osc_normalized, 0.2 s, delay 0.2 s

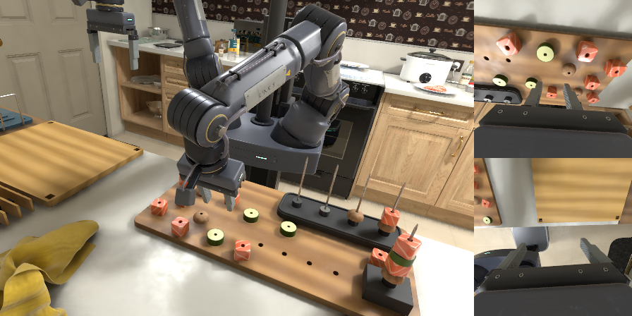R 331 -340 261, 0 0 -100, 0 -100 0, 110. L 530 60 72, -41 3 -91, -6 -100 0, 43. Base. Camera 976 228 421, -85 -26 -46, -34 94 9

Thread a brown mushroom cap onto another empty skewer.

[0.000, 0.000, 0.000, 0.000, 0.000, 0.000, -1.00, 0.011, -0.034, -0.024, 0.000, 0.000, 0.000, 0.23, 0.000, 0.000, 0.000]
